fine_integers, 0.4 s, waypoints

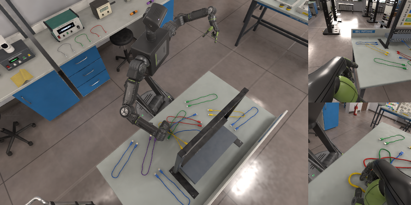R 314 -386 16, -35 4 -94, 10 99 0, 9, tips 18 30 106, 18 64 107, 6 43 73, -10 40 66, -21 39 59. L 332 421 288, -11 -63 -77, -99 17 1, 72, tips 15 12 123, 16 -105 124, 6 -44 75, -10 -40 67, -21 -39 60. Base. Camera 604 -819 1322, -30 40 -87, 85 52 -6
31384,-38573,1602,-1456,-27790,-269,896,1751,2951,10558,1784,6356,10679,647,4340,7336,-987,4001,6553,-2111,3907,5900,33160,42126,28766,16426,-19419,5861,7183,1510,1229,12299,1560,-10547,12382,601,-4361,7462,-1023,-3961,6670,-2144,-3883,5988,0,0,0

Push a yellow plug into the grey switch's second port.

31180,-38354,-181,-1422,-27812,-314,401,1755,3437,10432,1788,5877,10516,649,4336,7217,-986,4096,6451,-2147,3902,5820,33173,42111,28770,16428,-19414,5854,7200,1503,1196,12309,1552,-10559,12399,586,-4368,7490,-1026,-3963,6687,-2069,-3820,6059,13,4,1
